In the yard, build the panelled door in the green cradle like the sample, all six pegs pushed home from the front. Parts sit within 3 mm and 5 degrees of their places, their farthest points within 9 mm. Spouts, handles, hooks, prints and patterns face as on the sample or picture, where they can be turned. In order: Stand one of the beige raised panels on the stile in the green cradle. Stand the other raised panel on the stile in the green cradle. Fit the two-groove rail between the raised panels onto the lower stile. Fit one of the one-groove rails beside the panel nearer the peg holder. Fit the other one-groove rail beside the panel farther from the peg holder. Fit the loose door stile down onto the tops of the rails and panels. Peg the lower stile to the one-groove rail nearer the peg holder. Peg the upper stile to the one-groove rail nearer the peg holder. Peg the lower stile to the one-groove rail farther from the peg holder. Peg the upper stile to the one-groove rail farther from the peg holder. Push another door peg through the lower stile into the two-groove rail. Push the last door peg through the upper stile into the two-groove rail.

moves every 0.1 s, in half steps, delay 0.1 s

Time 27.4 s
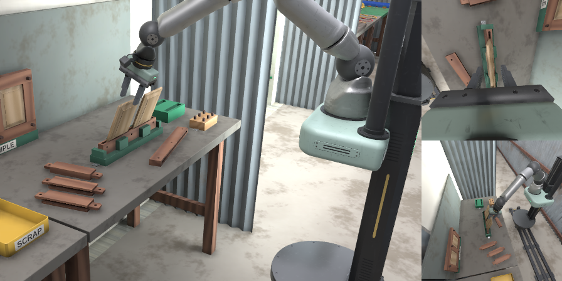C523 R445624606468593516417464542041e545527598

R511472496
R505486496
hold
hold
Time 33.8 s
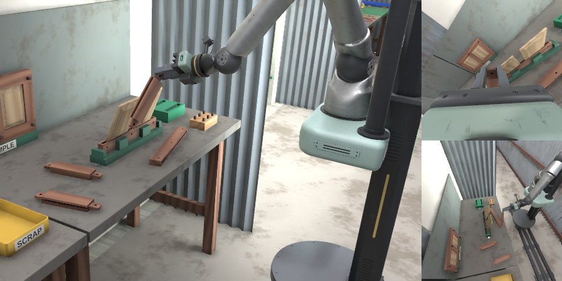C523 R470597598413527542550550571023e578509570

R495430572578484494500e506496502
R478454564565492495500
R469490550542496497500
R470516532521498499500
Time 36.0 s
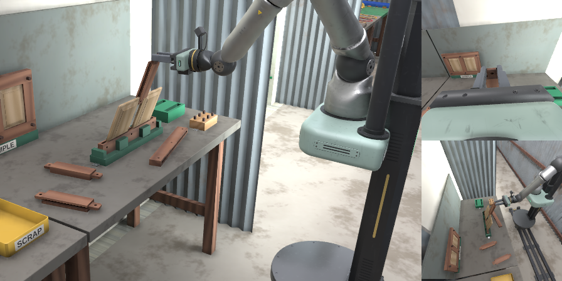C523 R462593617409507542542499591023e565519567

R464546517495504494500
R452554526493504487500
R441552530489504479500e458528518
R436546534485502473500e462520529
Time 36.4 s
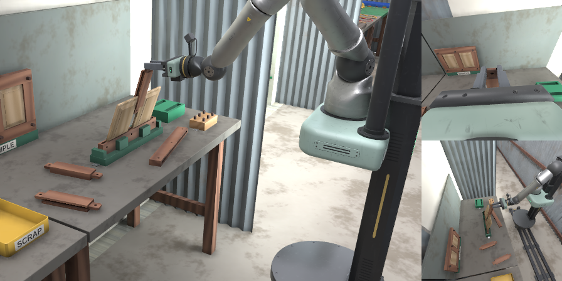C523 R453604621412517544545500589024e556526568

R437542532485500471500
R445540528486498472500
R465534519491498483500
R484528508496500492500
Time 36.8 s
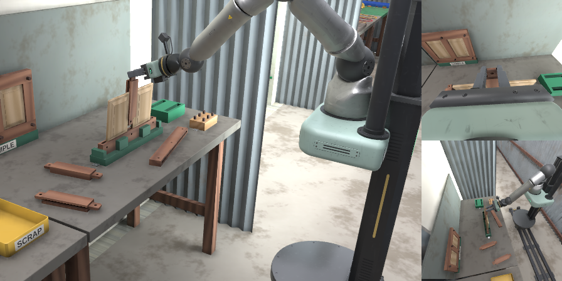C523 R440613628418539542545500589023e549530576

R494524501498500496500
R500520500
R502526501
R501536498
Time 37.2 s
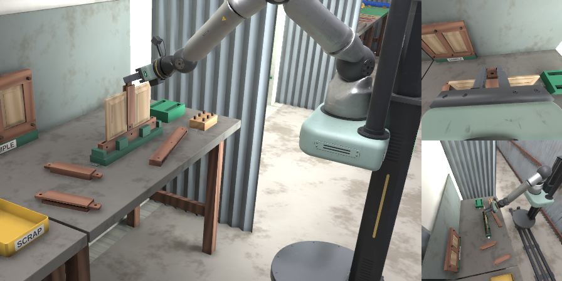C523 R439617629418540541545501589024e547531578

R501538498
hold
hold
hold
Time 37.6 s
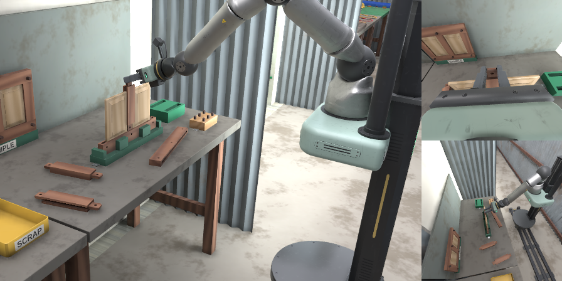C523 R439617629417538541545501589024e546532577

hold
hold
R501542498
R501550498
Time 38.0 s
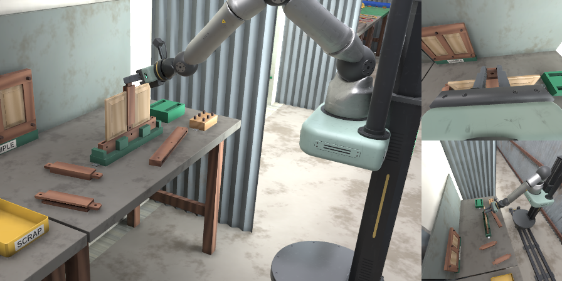C523 R439617629417538541545501589024e546533577

R501554498
R501552498
R503548500
hold
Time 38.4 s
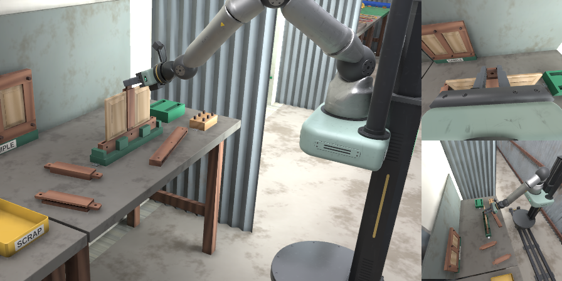C523 R439620629417538541545501589024e545534578

hold
hold
R501546498e488522493
R501554498
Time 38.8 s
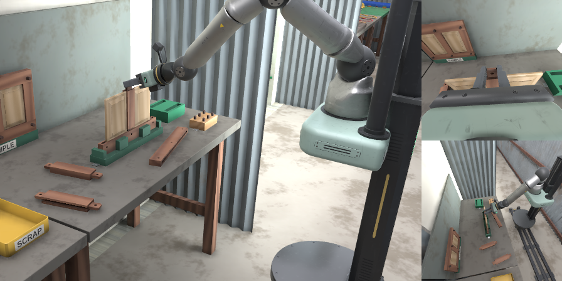C523 R439621629417538541545501589024e544535577

R501552498
hold
hold
R506532499
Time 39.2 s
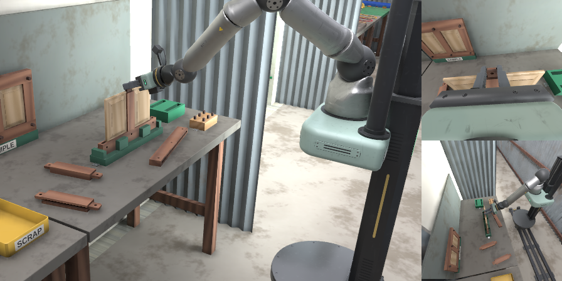C523 R438623629417538542545501589023e544536577

R506522499
R507512498
R507504498
R505502496
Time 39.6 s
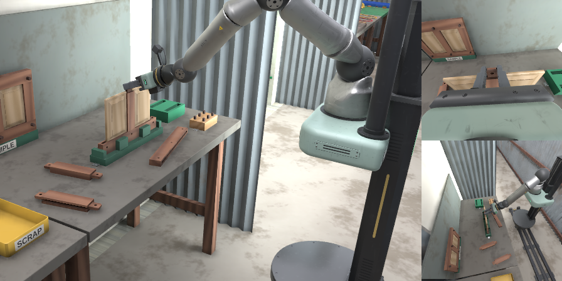C523 R439623629418540541545501589024e544535577

R504502498499500494512
hold
hold
hold
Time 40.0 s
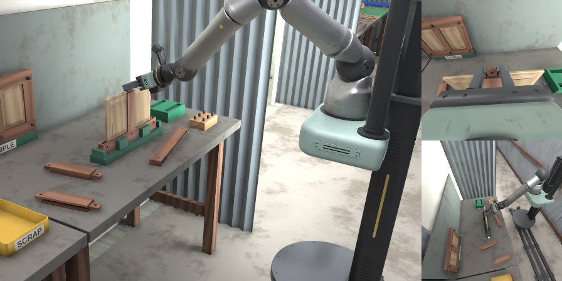C523 R439623629419541541545500589036e545535577

R501500498
R513496493
R529494485497502500500
R536496473488506503500
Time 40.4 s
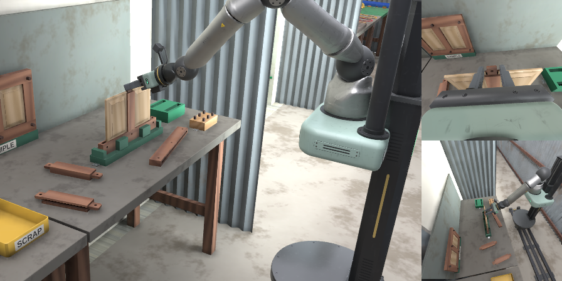C523 R443622627419542541546501589036e547532576

R532504462477512507500
R515520454459522511500e510496487
R498536448441532515500
R486544446433536519500
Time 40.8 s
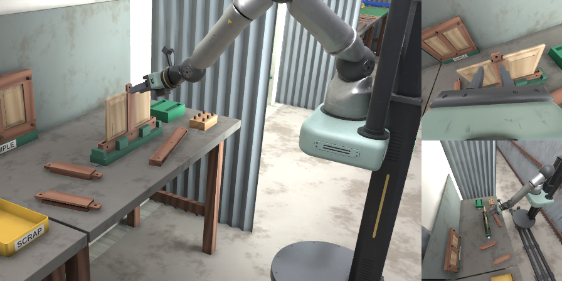C523 R446626617422548540558531575036e549530574

R484542445430538519500
R486542443431538517500
R486544443432540516503e483518509
R486544446432542516500e482522504
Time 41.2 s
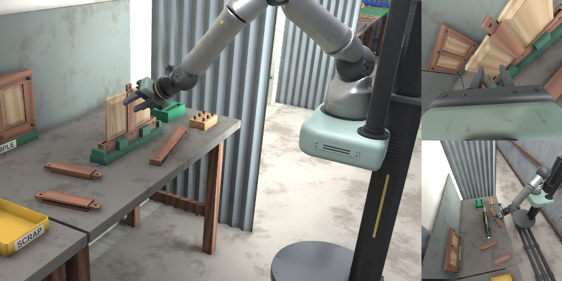C523 R443635605426557535567569528039e545533577

R487542445435544515500e481522505
R487542445436546514500e479526507
R486542443437548512500
R487542445439548511500
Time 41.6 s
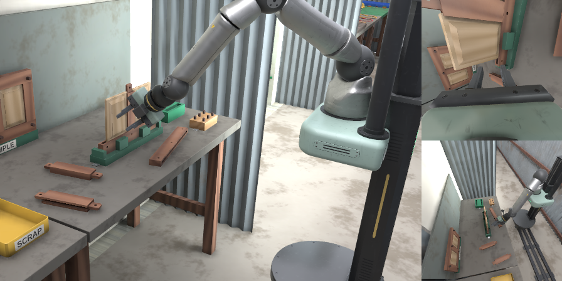C523 R439646591432567530555574460039e541539578

R487542445439550511503
R487542445440552509500
R484542445441554508500
R487542445444556507500
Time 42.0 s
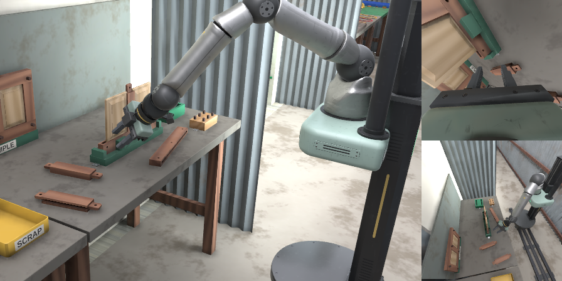C523 R436655578438575524523547414042e536547580

R487542445445558506500
R487540445446556504500
R488538447449554504500
R492530458459542504500
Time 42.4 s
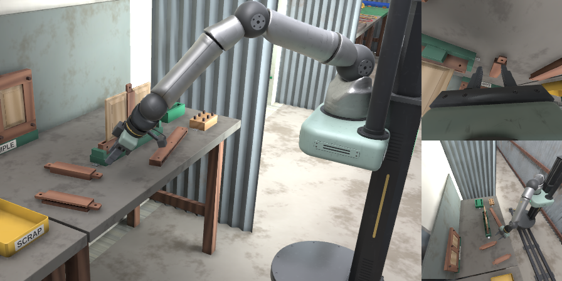C523 R434663567444581519485513402042e531558581

R494522472472528504500
R495510486486514502500
hold
hold
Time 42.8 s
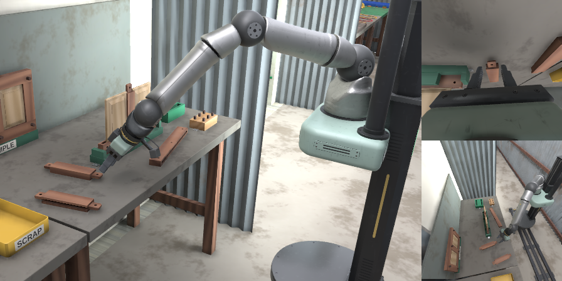C523 R433666564445582516472500404042e530561580

hold
hold
R493512502
R486522505
R479532507
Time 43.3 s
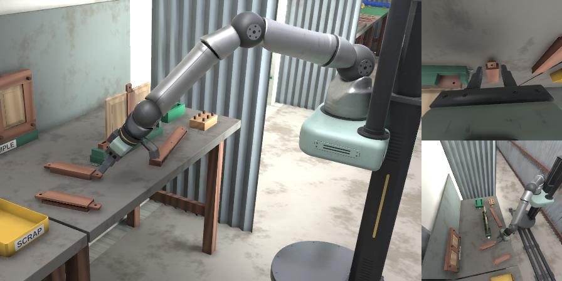C523 R431669564445582516472500404042e530564581

R477532507
R479530507
R486522505
R493512502
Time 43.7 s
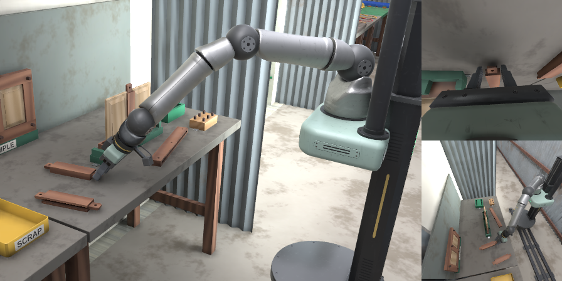C523 R427675566445582516472500404042e527573582

hold
hold
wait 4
R500500497
hold
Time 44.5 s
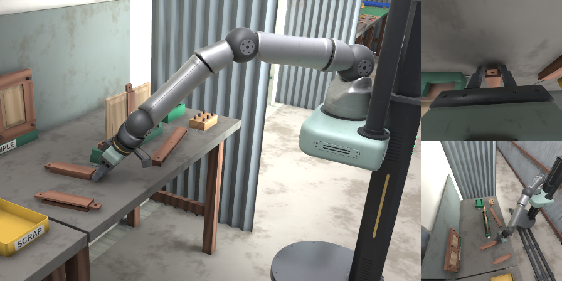C523 R427675566445582516472500404042e527573582

R498500499
hold
hold
R500500500500500500460
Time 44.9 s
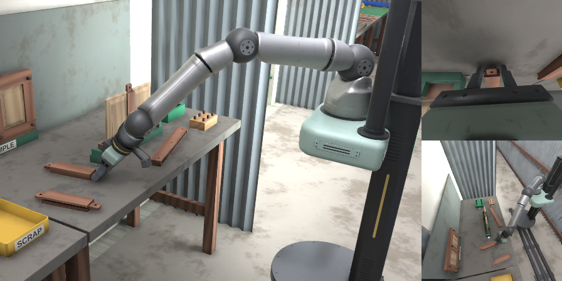C523 R426675565445582516472500404041e527574582

R500500500500500500460
R500500500500500500473
hold
R500498500
R502484501
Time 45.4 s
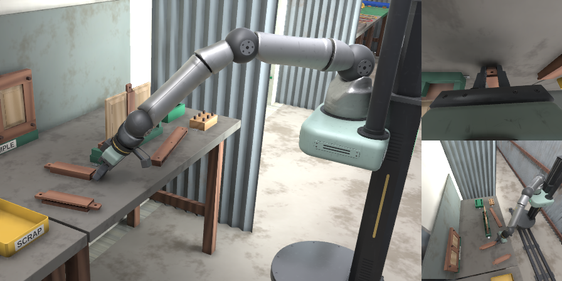C523 R427675565445582516472500404023e527574582

R502464504502498501500
R505444519510488500500
R513434538520476497500e509428527
R523424561531462496500
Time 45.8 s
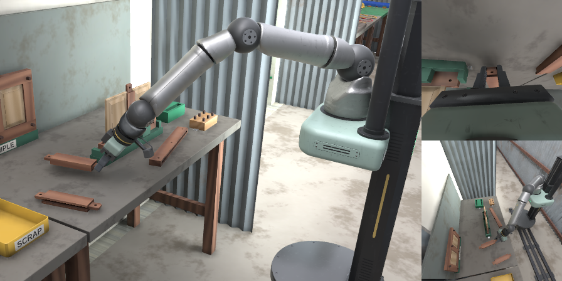C523 R428664570444581517482508402024e529562586

R532420576541454493500
R542416576546450493500
R545416573546450493500
R549414571547450491500
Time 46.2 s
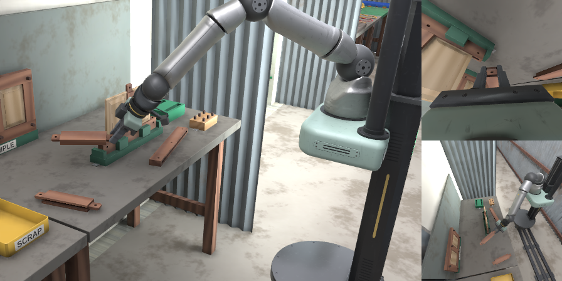C523 R437646586441578521520539410024e537540592

R549414571547452491500
R548412572547452491500
R549412571547452491500
R549412571549452490500
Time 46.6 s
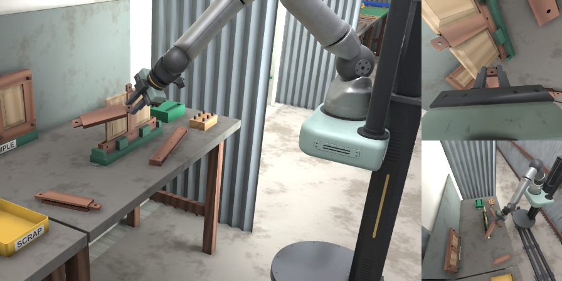C523 R448627602438574525552564444024e550521598

R547412570550452488500
R547414570548454487500
R547414570547456488500
R546414571550456488500
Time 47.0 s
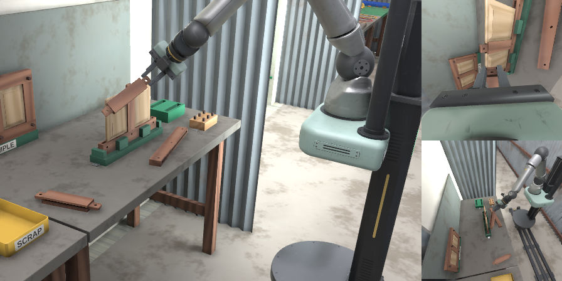C523 R459607617435570529571570493024e566507604

R546412571551456486500
R547412570551456486500
R543416571551456486500
R526426581555454484500
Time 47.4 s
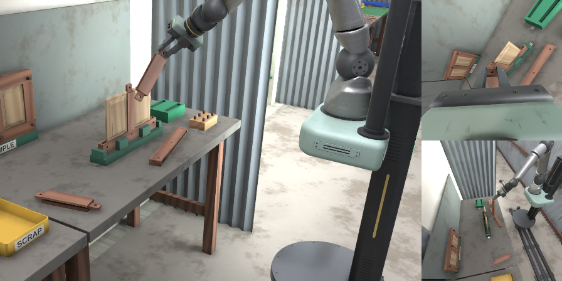C523 R470588633431565533572554543024e584498609

R503440591559452482500
R471462596559454482500
R447484595556458483500
R434506575547466485500
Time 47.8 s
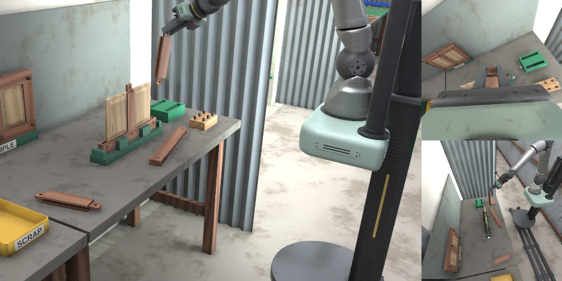C523 R465580654428559536555516582024e583499614

R442518549533476490500
R460524519519486495500
R478526496
R492516491
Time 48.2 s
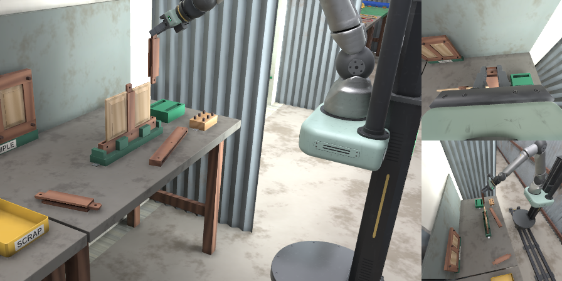C523 R456585660427557537545500589024e573504617

hold
hold
hold
hold
R498506496
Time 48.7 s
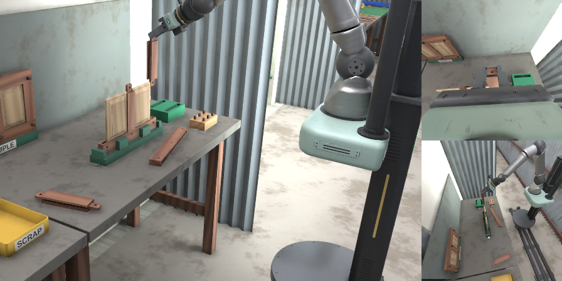C523 R456586660427557537545500589024e573504618

R498514493
R498518496
R500516500
R500510500
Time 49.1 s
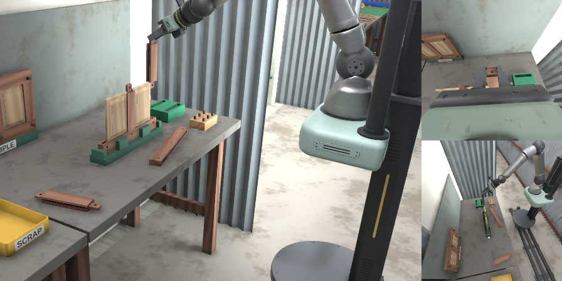C523 R455589659427557537545500589024e571505619

hold
hold
hold
R500518500
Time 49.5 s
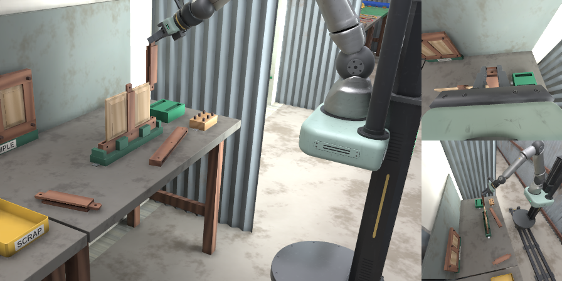C523 R455590659427557537545500589024e571505620

R500538500
R500562500
R501578498
R500582500
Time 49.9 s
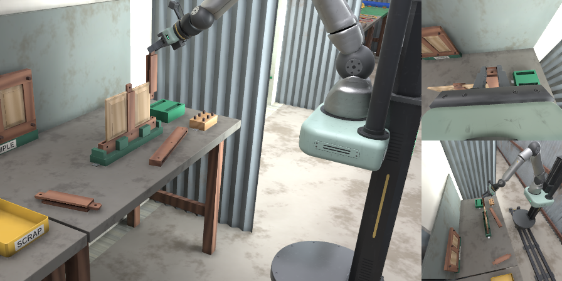C523 R455602659427557537545500589024e566510627

R498576499
R500560497
R501544498
R501528498
